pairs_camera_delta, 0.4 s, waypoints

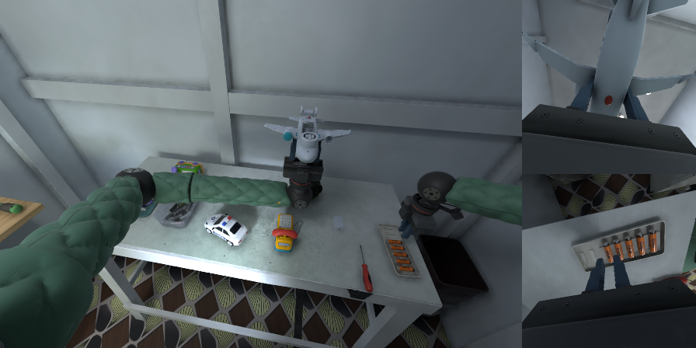R 485 196 716, 0 77 64, -16 63 -76, 17. L 122 -90 560, -1 -77 -64, -99 -10 13, 51. Base. Head 9 39. Camera 684, 0 -77 -64

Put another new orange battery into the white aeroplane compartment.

R: position x=+6 y=+41 z=+36 rotation rx=-0.2 ry=-2.0 rz=-2.1 | L: position x=+0 y=+0 z=+0 grip=-10 | base forward=+0 left=+0 turn_left=+0.0
